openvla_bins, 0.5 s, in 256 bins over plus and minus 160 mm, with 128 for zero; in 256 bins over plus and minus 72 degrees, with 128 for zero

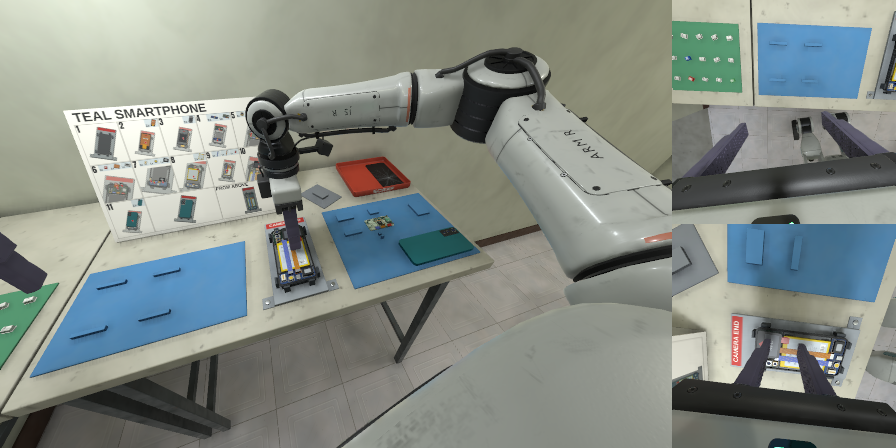R -98 27 514, 0 74 67, 29 64 -71, 46. L -385 79 211, 0 74 67, 88 -32 36, 128. Head -28 42. Camera 407, 0 -74 -67

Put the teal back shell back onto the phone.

128 123 123 128 128 128 92 128 128 128 128 128 128 255 128 128
